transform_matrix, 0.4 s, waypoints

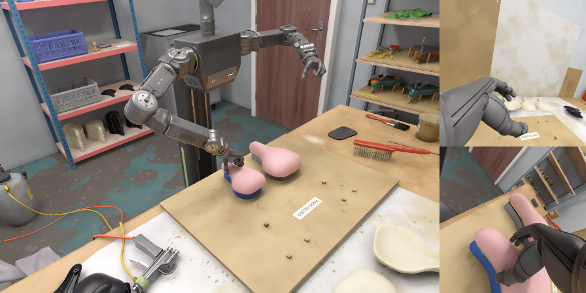R 350 -191 90, 15 -1 -99, 7 100 0, 60, tips 13 3 105, 20 75 105, 6 76 105, -8 35 51, -18 34 47. L 478 169 426, 14 -85 -51, -97 0 -26, 51, tips 12 -7 105, 20 -70 106, 5 -71 105, -8 -34 55, -18 -33 50. Base. Camera 1063 -960 831, -62 60 -51, 72 69 -6
right matrix: -0.986 0.072 0.149 0.350 0.072 0.997 -0.006 -0.191 -0.150 0.004 -0.989 0.090; gripper: 0.060; thumb: 0.013 0.003 0.105; index: 0.020 0.075 0.105; middle: 0.006 0.076 0.105; ring: -0.008 0.035 0.051; little: -0.018 0.034 0.047
left matrix: -0.218 -0.966 0.140 0.478 -0.532 -0.003 -0.847 0.169 0.818 -0.259 -0.513 0.426; gripper: 0.051; thumb: 0.012 -0.007 0.105; index: 0.020 -0.070 0.106; middle: 0.005 -0.071 0.105; ring: -0.008 -0.034 0.055; little: -0.018 -0.033 0.050
base: 0.000 0.000 0.000

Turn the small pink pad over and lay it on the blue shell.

right matrix: -0.987 0.071 0.146 0.350 0.071 0.997 -0.003 -0.191 -0.146 0.007 -0.989 0.117; gripper: 0.061; thumb: 0.012 0.003 0.105; ring: -0.008 0.034 0.055; little: -0.018 0.033 0.050
left matrix: -0.225 -0.964 0.141 0.478 -0.536 0.002 -0.844 0.168 0.814 -0.265 -0.517 0.425; gripper: 0.052; index: 0.020 -0.071 0.105; ring: -0.008 -0.034 0.056
